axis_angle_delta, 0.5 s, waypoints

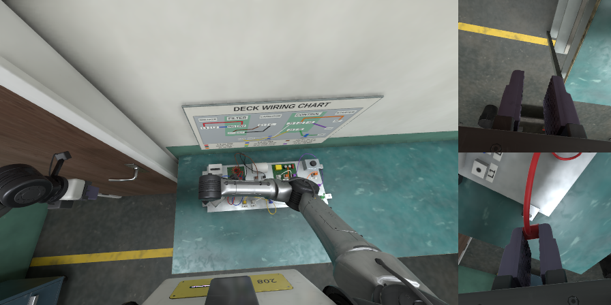R 285 59 180, -4 3 -100, -77 -64 1, 13. L 300 450 338, 0 0 -100, 0 -100 0, 24. Base. Head -4 69. Camera 216 -4 851, 36 -2 -93, -6 -100 0

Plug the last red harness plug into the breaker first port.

right position: 5.4 0.7 -6.7; rotation: -0.50 -0.60 0.63 30.9; gripper: 0.0
left position: 0.0 0.0 0.0
base: 0.0 0.0 0.0
